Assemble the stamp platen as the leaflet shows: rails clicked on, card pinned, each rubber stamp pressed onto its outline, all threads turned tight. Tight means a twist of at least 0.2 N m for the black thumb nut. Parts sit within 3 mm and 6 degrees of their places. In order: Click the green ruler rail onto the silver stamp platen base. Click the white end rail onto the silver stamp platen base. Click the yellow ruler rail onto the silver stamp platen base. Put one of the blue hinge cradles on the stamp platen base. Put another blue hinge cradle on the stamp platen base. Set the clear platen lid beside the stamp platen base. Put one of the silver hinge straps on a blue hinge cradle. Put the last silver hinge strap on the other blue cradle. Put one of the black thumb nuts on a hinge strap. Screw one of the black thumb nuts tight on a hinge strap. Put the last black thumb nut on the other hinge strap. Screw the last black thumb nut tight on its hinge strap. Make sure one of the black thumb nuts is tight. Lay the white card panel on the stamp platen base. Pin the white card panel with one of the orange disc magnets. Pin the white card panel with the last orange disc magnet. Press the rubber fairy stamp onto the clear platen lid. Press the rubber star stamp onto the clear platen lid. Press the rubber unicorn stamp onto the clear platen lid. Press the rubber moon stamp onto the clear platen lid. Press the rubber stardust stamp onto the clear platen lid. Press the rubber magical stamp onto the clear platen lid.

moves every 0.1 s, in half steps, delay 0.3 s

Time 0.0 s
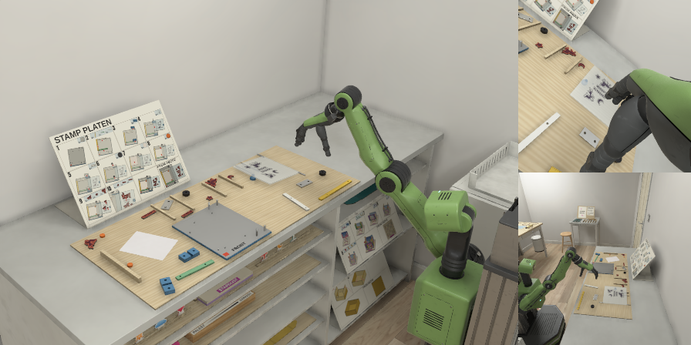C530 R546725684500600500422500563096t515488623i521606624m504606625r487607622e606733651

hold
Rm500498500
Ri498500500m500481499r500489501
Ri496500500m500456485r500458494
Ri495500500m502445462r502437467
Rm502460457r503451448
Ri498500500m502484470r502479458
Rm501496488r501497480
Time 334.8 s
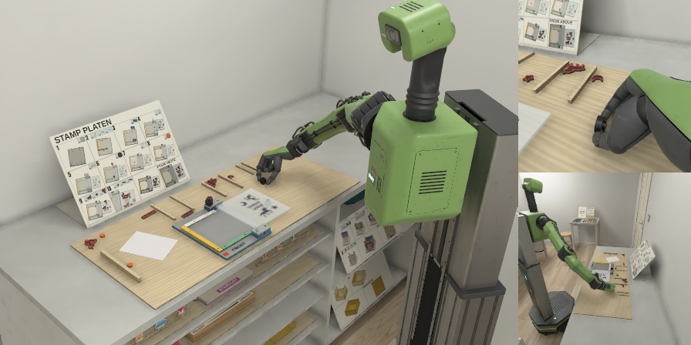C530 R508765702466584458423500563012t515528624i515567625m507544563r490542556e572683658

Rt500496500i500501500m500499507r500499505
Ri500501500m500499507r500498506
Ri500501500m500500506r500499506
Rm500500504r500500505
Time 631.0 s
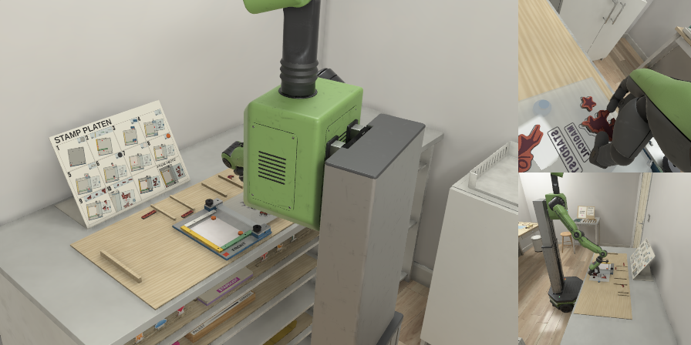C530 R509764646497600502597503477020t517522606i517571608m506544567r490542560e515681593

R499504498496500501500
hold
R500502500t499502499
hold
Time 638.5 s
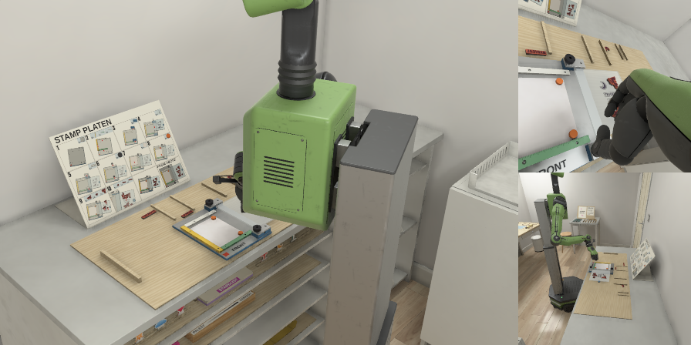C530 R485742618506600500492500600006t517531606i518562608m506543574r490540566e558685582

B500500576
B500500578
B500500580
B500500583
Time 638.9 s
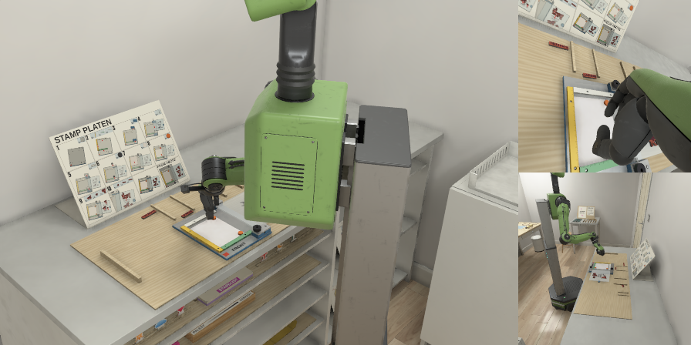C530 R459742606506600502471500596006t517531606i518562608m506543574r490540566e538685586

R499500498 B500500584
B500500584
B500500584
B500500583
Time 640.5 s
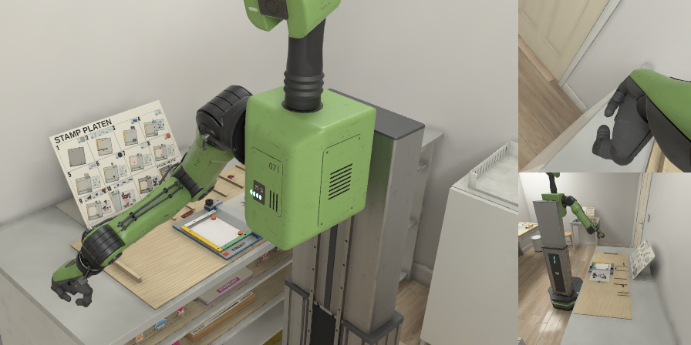C530 R394742511502600506408500538006t517531606i518562608m506543574r490540566e459685559

B500500519
R501500502 B500500512
hold
B496500500
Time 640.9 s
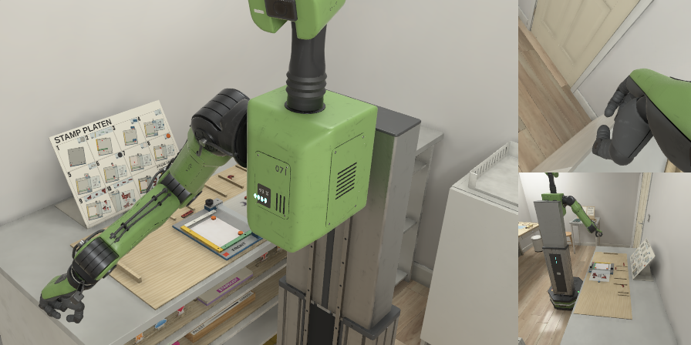C530 R393742500502600506405500531006t517531606i518562608m506543574r490540566e453685554

B490500499
B482500499
B475500499
B469500499
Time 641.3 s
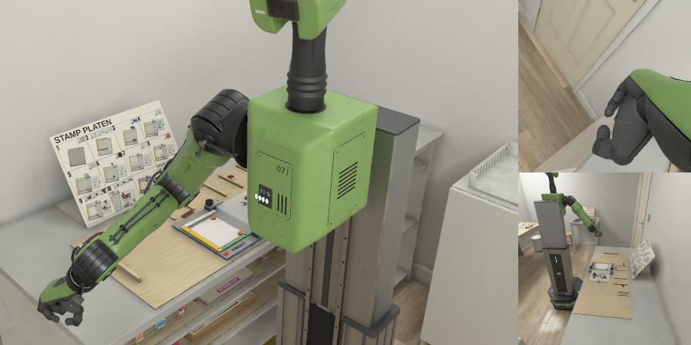C530 R393742500502600506405500530006t517531606i518562608m506543574r490540566e454685555

B463500500
B456500500
B451500500
R503498503 B446500500
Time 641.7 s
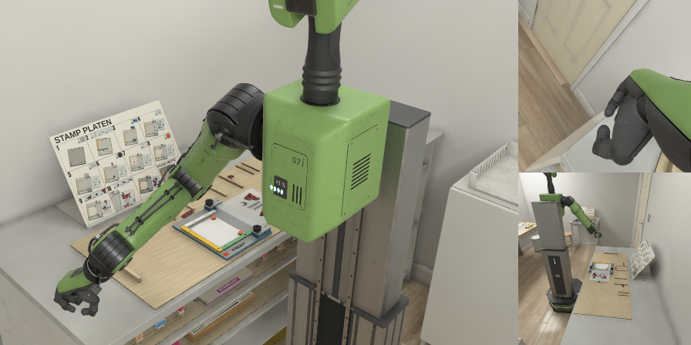C530 R402742510502600506405500530006t517531606i518562608m506543574r490540566e463685564

B442500500
B438500500
B434500499
B431500499
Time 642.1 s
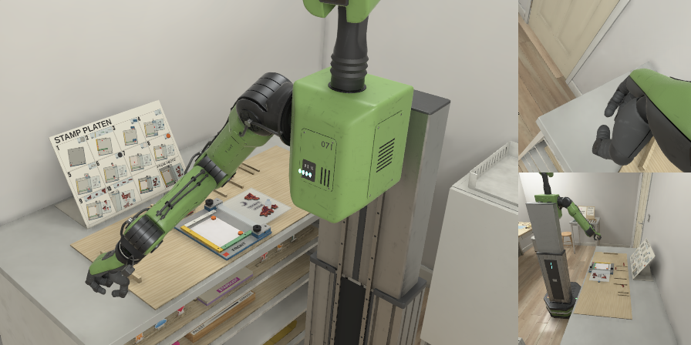C530 R418742528502600506405500530006t517531606i518562608m506543574r490540566e478685582

B429500499
B429500500
B428500500
B427500500
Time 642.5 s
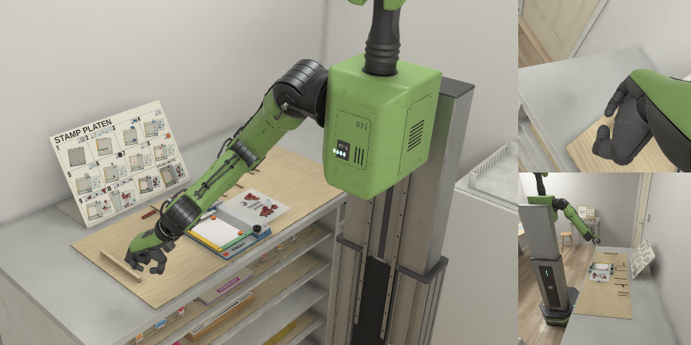C530 R437742550502600506405500530006t517531606i518562608m506543574r490540566e498685604

B428500500
B430500500
B432500499
B435500499
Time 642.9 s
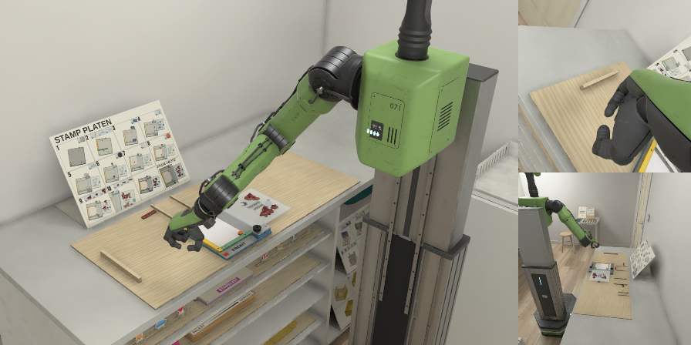C530 R458742574502600506405500530006t517531606i518562608m506543574r490540566e519685628

B438500500
B442500500
B447500500
B451500500
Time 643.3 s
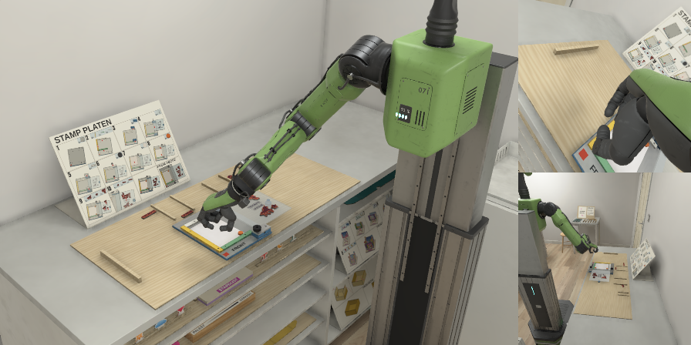C530 R479742598502600506405500530006t517531606i518562608m506543574r490540566e538685649

B457500500
B463500499
B470500499
B476500500
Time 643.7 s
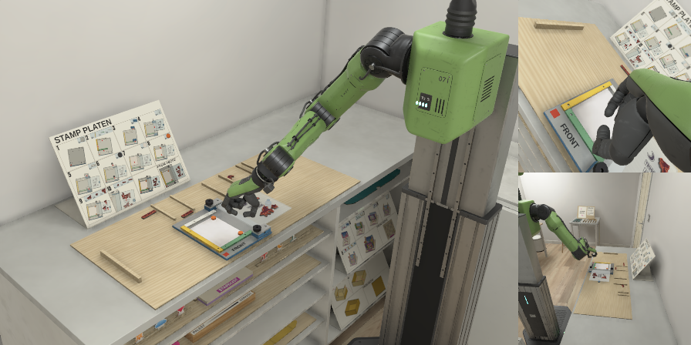C530 R492742612502600506405500530006t517531606i518562608m506543574r490540566e552685665

B483500500
B490500500
hold
hold
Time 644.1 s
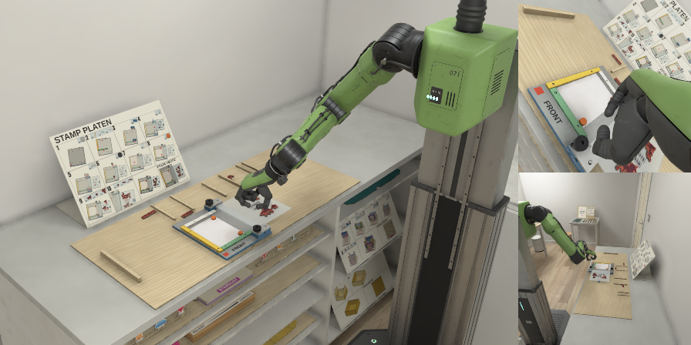C530 R499742620502600506405500530006t517531606i518562608m506543574r490540566e560685674

hold
B500500495
B499500484
B500500468
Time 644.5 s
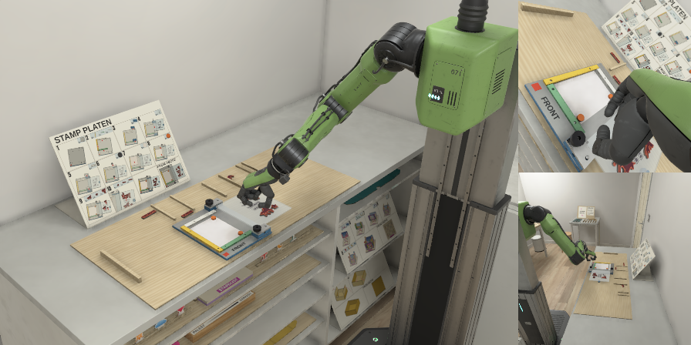C530 R499742620502600506405500530006t517531606i518562608m506543574r490540566e560685674

R501500504 B500500454
B500500443
B500500435
B500500430
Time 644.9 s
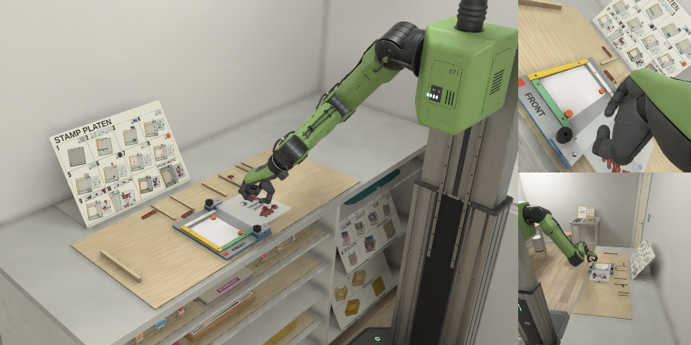C530 R501742635502600506409500540006t517531606i518562608m506543574r490540566e566685681

B500500427
B500500428
B500500432
B500500440
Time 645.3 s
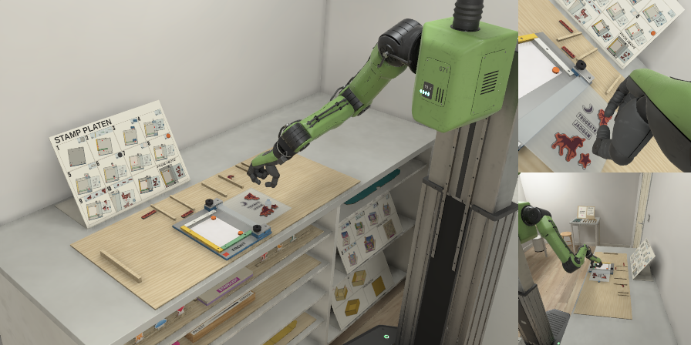C530 R508742659503600505418500557006t517531606i518562608m506543574r490540566e582684693

B500500450
B500500463
B500500477
hold
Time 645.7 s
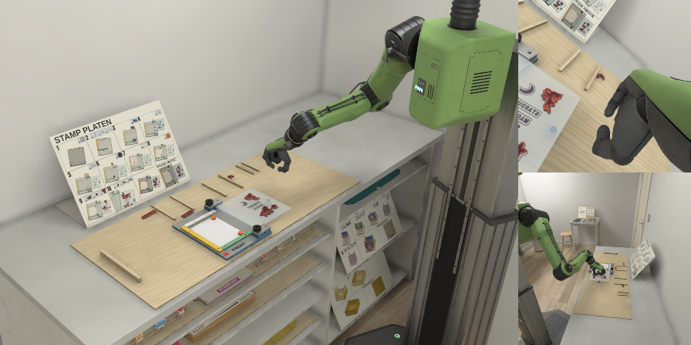C530 R520742683504600504430500572006t517531606i518562608m506543574r490540566e598684701

R497498497
hold
R500500500
hold
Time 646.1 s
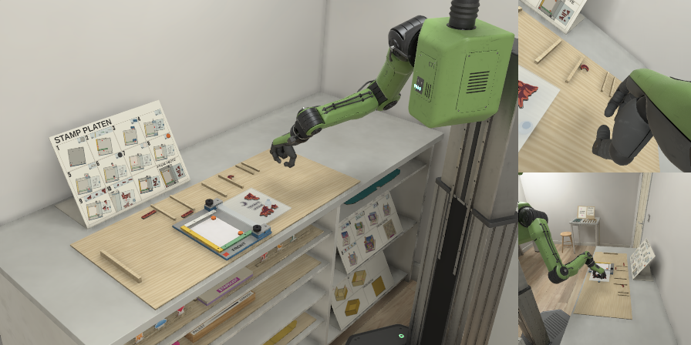C530 R522742686504600504432500574006t517531606i518562608m506543574r490540566e602685703

hold
hold
R482508511502500499500
R463516523502500501500
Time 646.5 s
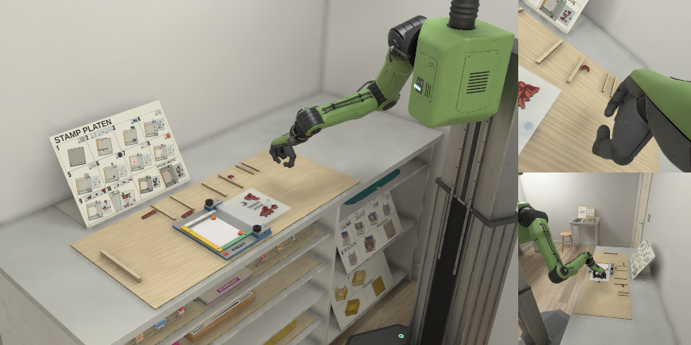C530 R522742686504600504432500574006t517531606i518562608m506543574r490540566e602685702

R445524532502502501500
R435526541502502501500
R427526549503502503500
R424526554503502503500
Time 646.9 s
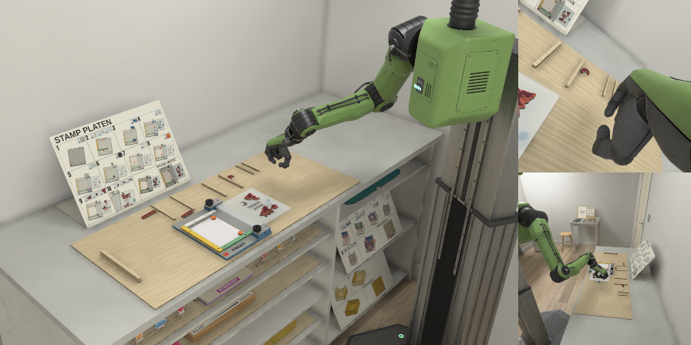C530 R513746691504600506433498574007t517531606i518562608m506543574r490540566e597686700

R423524559503502503500
R422524561502502501500
R426522562502502501500
R432518560
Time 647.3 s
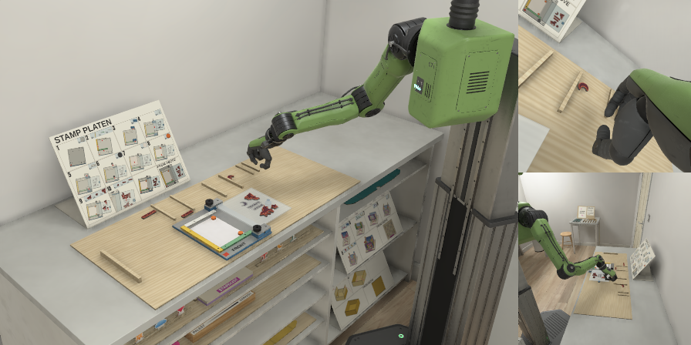C530 R499752701503600508434496575007t517531606i518562608m506543574r490540566e585688695

R446514550501502502500
R461510538
R481504522
R494500510
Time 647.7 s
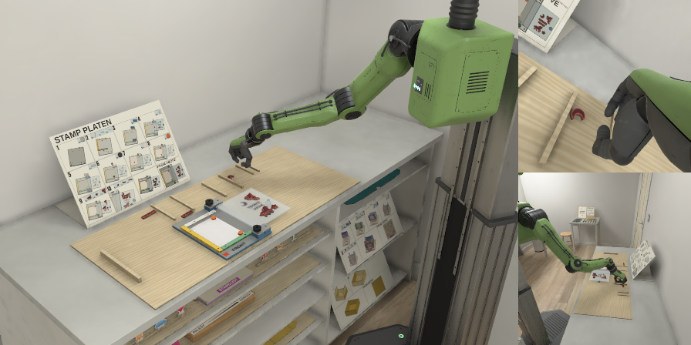C530 R484757713503600508435496576007t517531606i518562608m506543574r490540566e570687689

hold
R502498501500500500500
R500502500
R494514493496500501500
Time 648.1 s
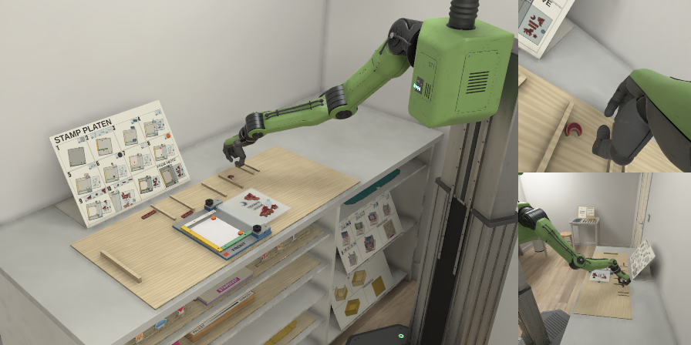C530 R481758716503600508435496576007t517531606i518562608m506543574r490540566e566686687

R489530489492500502500
R486536487492500502500
R486536487492500502500
R493532491492500502500
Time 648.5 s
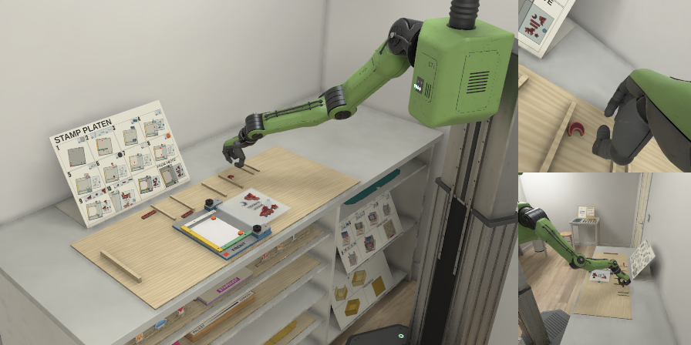C530 R480761715502600505435497576007t517531606i518562608m506543574r490540566e564686685

R499526498495500504500
R500518500
R500512500499500502500
R500504500
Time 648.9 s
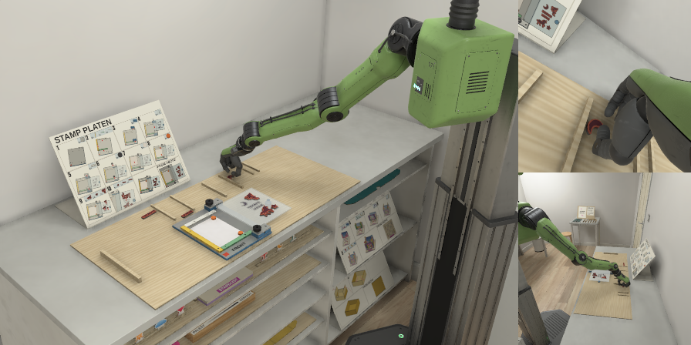C530 R478768713500600500435500576007t517531606i518562608m506543574r490540566e558685680

R502500499500500500500
hold
R501500502
hold
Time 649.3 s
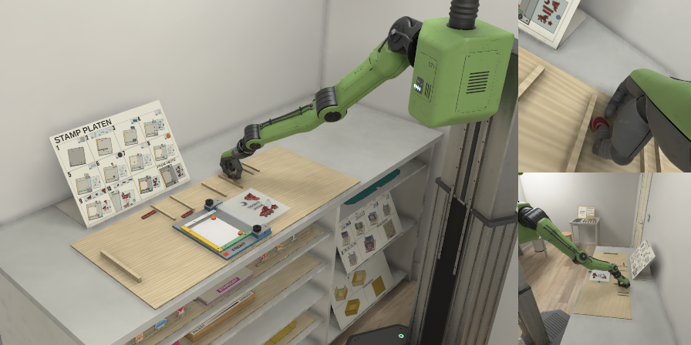C530 R478770713499600499435500576007t517531606i518562608m506543574r490540566e557685679

hold
hold
hold
hold
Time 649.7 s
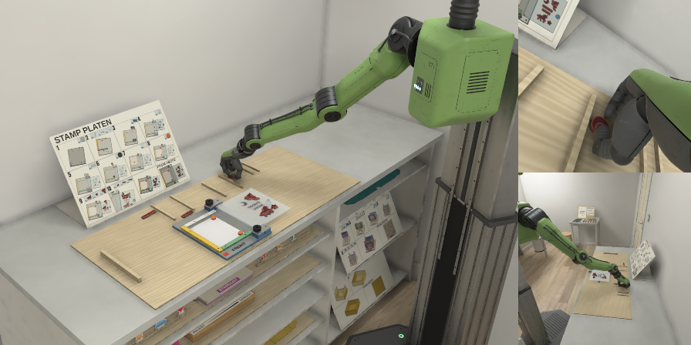C530 R478770713500600499435501576007t517531606i518562608m506543574r490540566e557684679

R501498498
hold
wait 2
R500500500t500504500i500496500
R500502500t500505500i500495500
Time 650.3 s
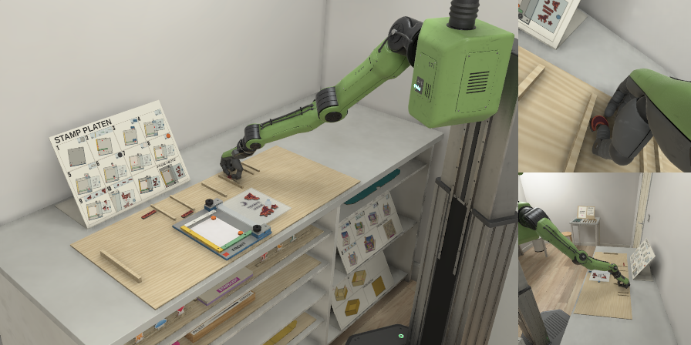C530 R479770713500600499435500576007t517531606i518562608m506543574r490540566e558685679

Ri501495500
Ri501495500
R500500500t500497500i500499500
Rt500500499i500498498m500500499r500500499
Rt501503498i501496497m500500497r500500497
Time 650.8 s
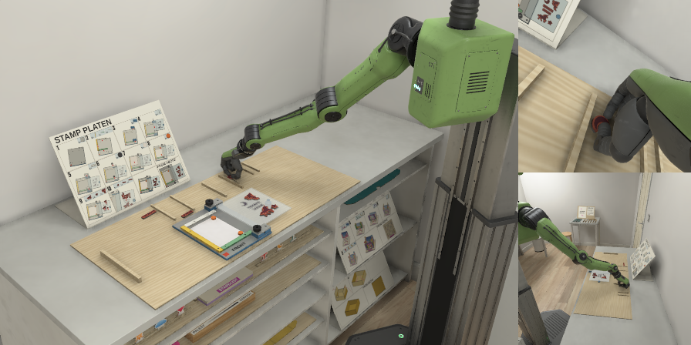C530 R478770713499600499435501576000t517535606i519558608m506543574r490540566e557685679

Rt501503498
Rt500502499i500497499m500500497r500500497
Rm500500497r500500497
Rm500500497r500500497
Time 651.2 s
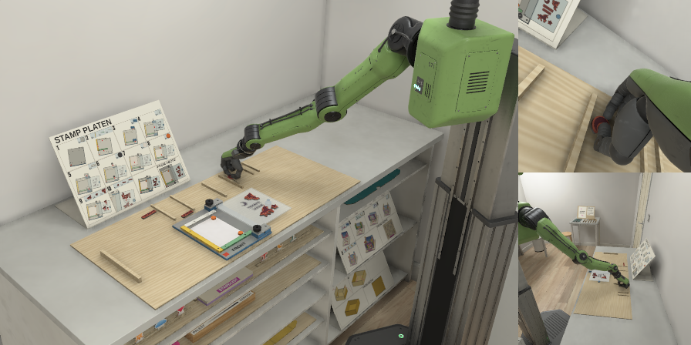C530 R478770713500600499435501576000t518535606i519556607m506543572r490540564e557684679

Rm500500497r500501498
hold
Rt500503499m500501498r500501499
Rr500501498
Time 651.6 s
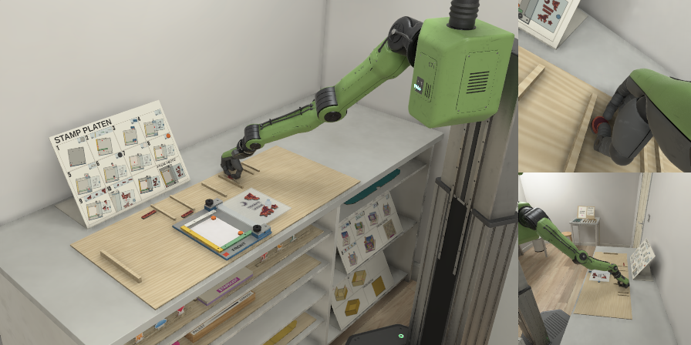C530 R478770713500600499435501576000t518534606i519556607m506543567r490541560e557684679

hold
Rt500504499i500497499m500500499
R500496500
R498478501502502499500i501496499m500500499
R499458498503506497500t501504498m500500499r500501499
R516454483501518496500
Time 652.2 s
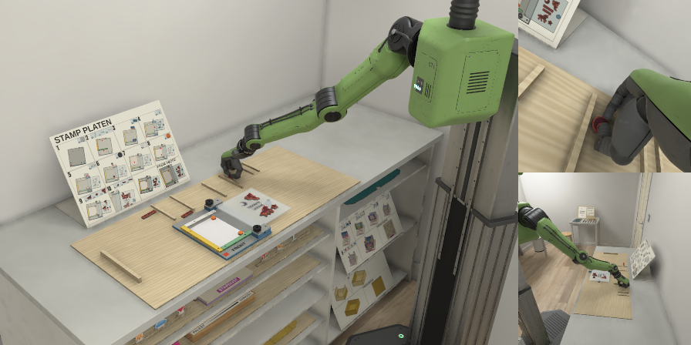C530 R478770713500600499435501576000t517535606i519556608m506544566r490542558e557685679

R537464467495532497500i501495498m500500499
R553478458491542498500t501506497r500500499
R562488456491546498500i501495497m500501499
R568490454493548498500m500501499
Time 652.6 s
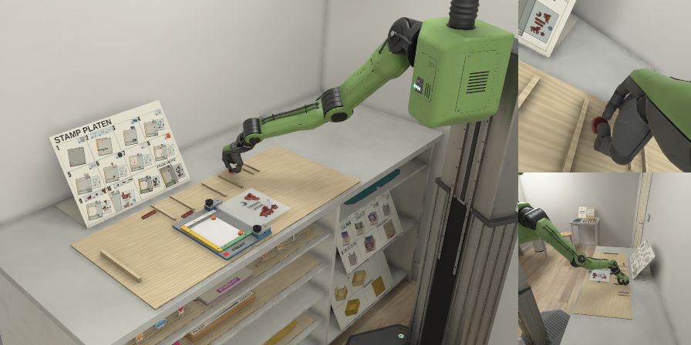C530 R482761710501600499446502584000t518535607i519556608m506544565r490543557e565687684

R571488457496548499500
R568488462498548501500i500495497m500500499
R562488470498550501500
R549492482500550500500
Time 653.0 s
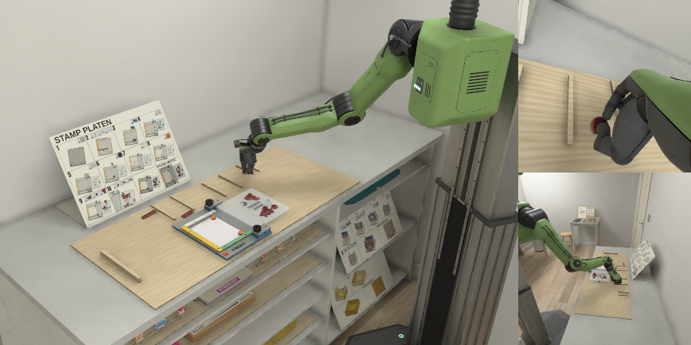C530 R496758700500600494478506597001t518535607i519556608m506545563r490543556e575691685

R536498494502548499500
R523502500504548499500
R516504504506548498500
R512506507506548498500
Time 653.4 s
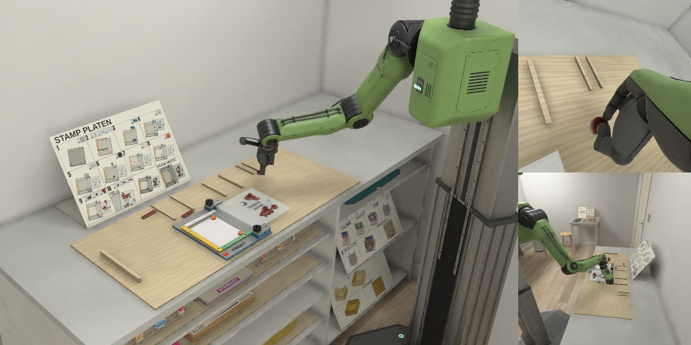C530 R507756696497600495514505599001t518535607i519556608m506545563r490543556e578693684

R510504507508548498500
R510502506508546498500
R509502504510542497500
R509500502508534498500
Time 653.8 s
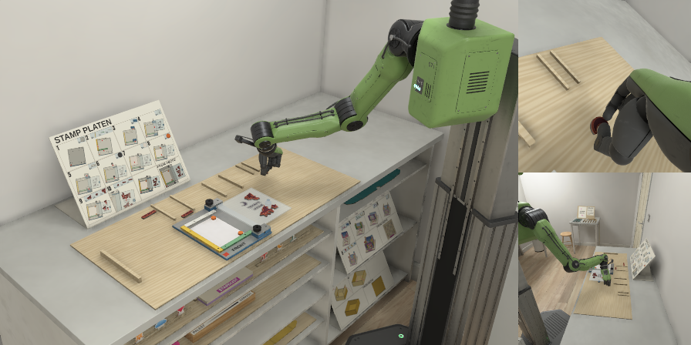C530 R510757698497600501549501587001t518535607i519556608m506545563r490543556e572693680

R506498500506524498500
R504498501504512499500
R502500501502504499500
hold
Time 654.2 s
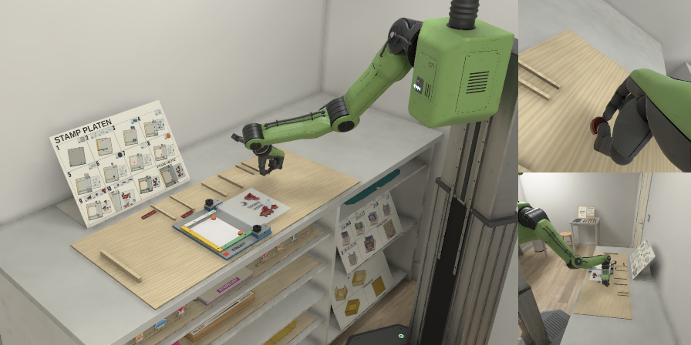C530 R512757698499600508569495572001t518535607i519556608m506545563r490543556e566691676

hold
R500514500498500501500
R498530501498502501500
R498536501496504501500
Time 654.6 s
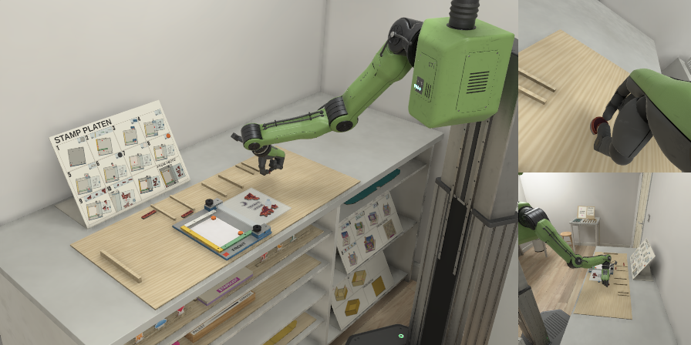C530 R512757699500600508571495570001t518535607i519556608m506545563r490543556e565691676

R498536501496502501500
R500536500496502501500
R500532500496502499500
R500522500
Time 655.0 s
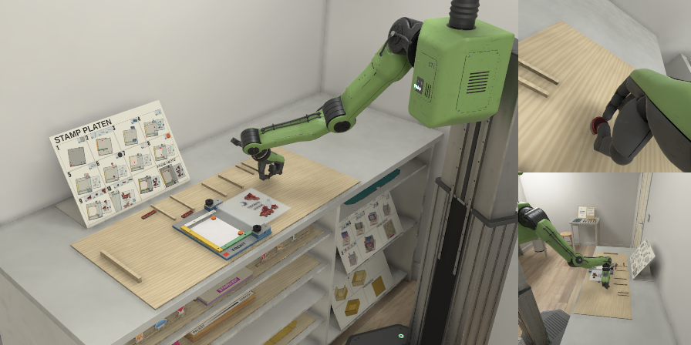C530 R512765699499600506572497569001t518535607i519556608m506545563r490543556e562691673

R498512499498500501500
hold
hold
hold
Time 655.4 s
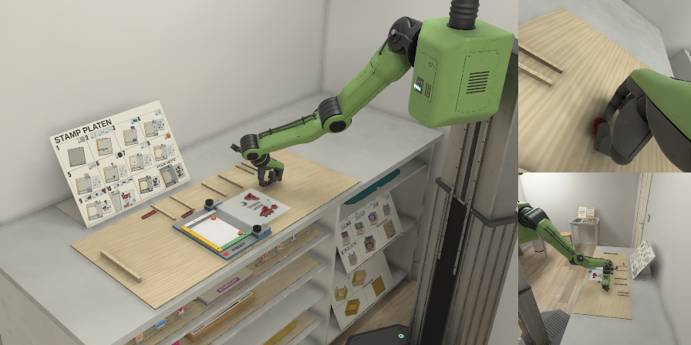C530 R512770699499600503573498568001t518535607i519556608m506545563r490543556e559690671

Rt500503498i500497499
Rt500500499i500499500
Rt500498500i500502500
Rt500497501i500503500
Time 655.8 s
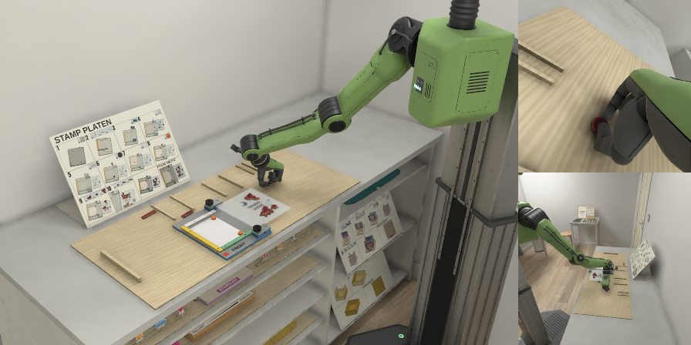C530 R512770699499600503573499569001t517535606i519556608m506545563r490543556e559690671

Rt500495502i499504500
Rt500496501i499504500
Rt500497500
Rt500500499i500503500m500499502r500499502
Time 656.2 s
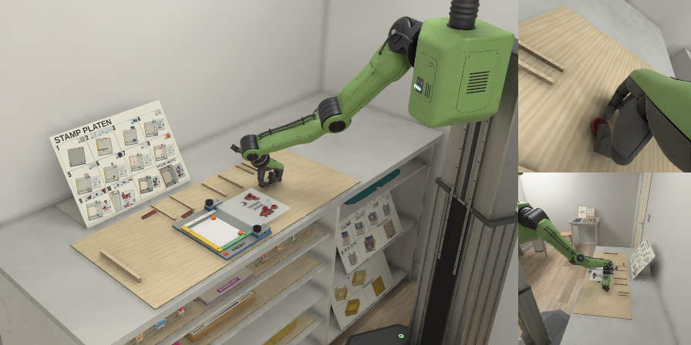C530 R512770699499600503573499569005t517532607i518559608m506545563r490543556e559690671

Rt500502499m500499506r500499505
Rr500499505
R500498500m500500506r500499506
R500492500m500500506r500499505
